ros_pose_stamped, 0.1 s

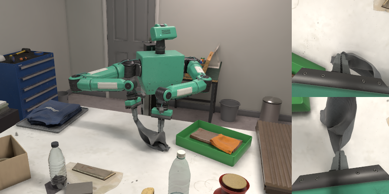R 491 -284 979, 20 11 -97, 70 -71 6, 2. L 665 -179 975, 10 -7 -99, -54 -84 1, 3. Base. Camera 1967 -615 1687, -90 24 -35, 25 97 2
right_pose: {position: {x: 0.4912, y: -0.2843, z: 0.9789}, orientation: {x: -0.917, y: -0.381, z: -0.116, w: 0.014}}
right_gripper: {position: 0.0020}
left_pose: {position: {x: 0.6654, y: -0.1791, z: 0.9751}, orientation: {x: 0.958, y: -0.281, z: 0.058, w: 0.021}}
left_gripper: {position: 0.0026}
base: {forward: 0.0000, left: 0.0000, turn_left: 0.000}

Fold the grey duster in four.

right_pose: {position: {x: 0.5013, y: -0.2907, z: 1.0024}, orientation: {x: -0.898, y: -0.429, z: -0.100, w: 0.017}}
right_gripper: {position: 0.0040}
left_pose: {position: {x: 0.6598, y: -0.1639, z: 1.0007}, orientation: {x: 0.959, y: -0.279, z: 0.050, w: 0.019}}
left_gripper: {position: 0.0019}
